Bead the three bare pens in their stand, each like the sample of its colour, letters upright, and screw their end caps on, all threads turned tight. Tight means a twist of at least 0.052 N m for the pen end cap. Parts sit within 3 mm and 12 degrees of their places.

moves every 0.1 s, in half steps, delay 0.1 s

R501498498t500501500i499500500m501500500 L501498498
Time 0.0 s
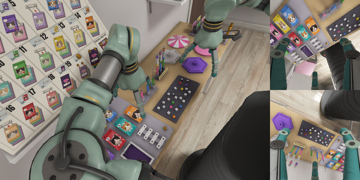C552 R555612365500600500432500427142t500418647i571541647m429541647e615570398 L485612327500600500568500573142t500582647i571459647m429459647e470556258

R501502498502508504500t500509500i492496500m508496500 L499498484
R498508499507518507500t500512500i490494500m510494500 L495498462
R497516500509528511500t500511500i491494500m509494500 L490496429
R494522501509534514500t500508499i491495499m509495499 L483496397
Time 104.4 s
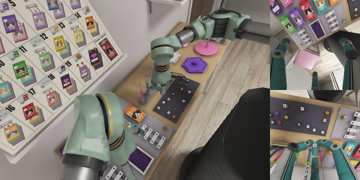C552 R512642358500600500414501449011t500486646i512507647m489506646e575587390 L476611276500600500561500579142t500582647i571459647m429459647e473558206

R468398603499518502500
R467418610500518500500
R470440604500516500500
R473462591500516500500
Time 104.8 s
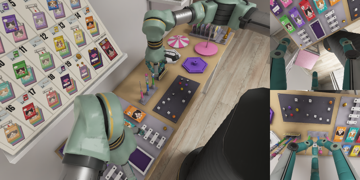C552 R507627374500600500409500458011t500486646i512507647m489506646e576575391 L476611276500600500561500579142t500582647i571459647m429459647e473558206

R483478565502514501500
R491488537
R498494517
hold
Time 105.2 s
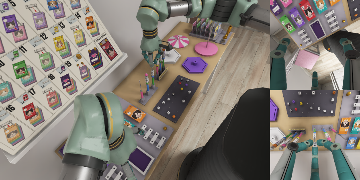C552 R504623384500600500407500464011t500486646i512507647m489506646e574571390 L476612276500600500561500579142t500582647i571459647m429459647e473558206

hold
hold
R504510498500496500500
R503520497500494500500
R503528497500494500500
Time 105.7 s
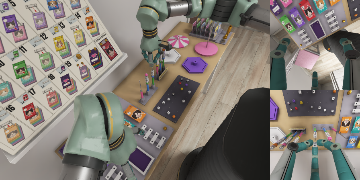C552 R504624385500600500407500464011t500486646i512507647m489506646e574571390 L476611276500600500561500579142t500582647i571459647m429459647e473558206

R504530498
R504538498
R503544500
R503542500
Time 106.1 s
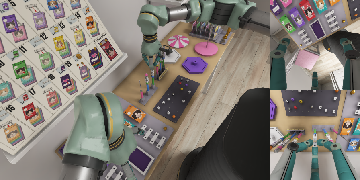C552 R504629384500600500408500462011t500486646i512507647m489506646e575574391 L476611276500600500561500579142t500582647i571459647m429459647e473558206

R503532500
R503518500
hold
hold
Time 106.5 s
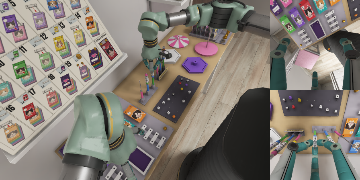C552 R504634384500600500408500462011t500486646i512507647m489506646e575578391 L476611276500600500561500579142t500582647i571459647m429459647e473558206

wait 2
Rt500502499i498498498m501499499
Rt500499500i499500500m501500500
Rt500498500i501501500m499501500
Rt500497500i503501500m498501500
